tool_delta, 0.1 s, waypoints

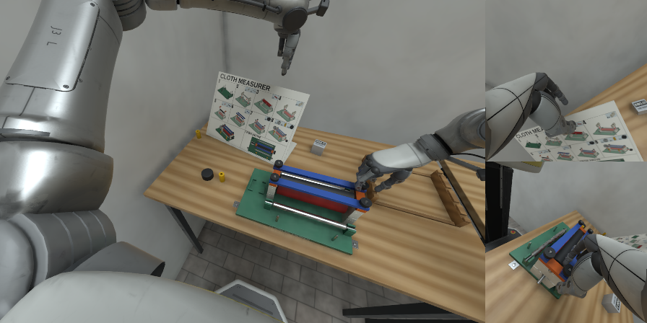R 363 404 274, 0 100 -1, -99 0 16, 23, tips 14 23 135, 20 78 136, 7 47 80, -11 44 71. L 149 200 623, 0 100 0, -35 0 -94, 24, tips 14 -23 134, 16 -79 136, 7 -47 80, -11 -43 71. Base. Camera 543, 0 73 68, 100 0 0

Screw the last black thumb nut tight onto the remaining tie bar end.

R494506500500498501502t500500500i493504500m499500500r500500499 L499498501500500501499t500500500i500500499m500500500r500500499 B500500500
